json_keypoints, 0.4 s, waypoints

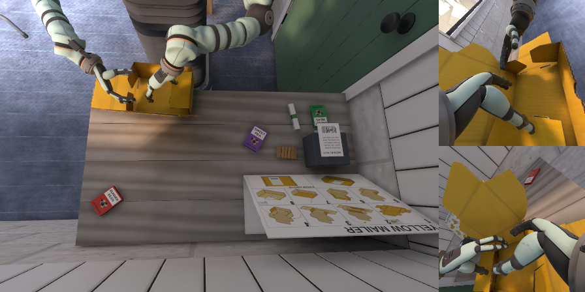R 487 -82 862, 4 100 -5, 87 -6 -49, 71, tips 13 -2 104, 19 80 105, 10 82 105. L 485 11 833, -2 4 -100, -56 83 4, 81, tips 14 9 104, 18 -88 105, 4 -90 105. Base. Camera 813 144 1500, -20 7 -98, 1 100 7
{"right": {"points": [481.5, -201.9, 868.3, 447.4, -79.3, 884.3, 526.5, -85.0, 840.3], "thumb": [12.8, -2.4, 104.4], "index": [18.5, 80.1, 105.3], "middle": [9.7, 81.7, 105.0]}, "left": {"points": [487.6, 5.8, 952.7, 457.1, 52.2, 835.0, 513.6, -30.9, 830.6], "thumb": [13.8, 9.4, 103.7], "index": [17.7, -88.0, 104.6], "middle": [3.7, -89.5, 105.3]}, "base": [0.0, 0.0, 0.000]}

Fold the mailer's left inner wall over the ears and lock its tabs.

{"right": {"points": [475.7, -201.5, 856.2, 442.3, -79.0, 873.5, 519.6, -84.5, 827.8], "thumb": [12.2, -2.2, 104.7], "index": [18.1, 81.2, 105.6], "middle": [0.4, 80.8, 104.7]}, "left": {"points": [453.9, 1.8, 993.1, 423.6, 44.8, 875.1, 479.1, -33.1, 871.2], "thumb": [10.1, 2.8, 104.9], "index": [17.7, -88.3, 104.6], "middle": [3.8, -89.6, 105.0]}, "base": [-0.1, 0.0, 0.000]}
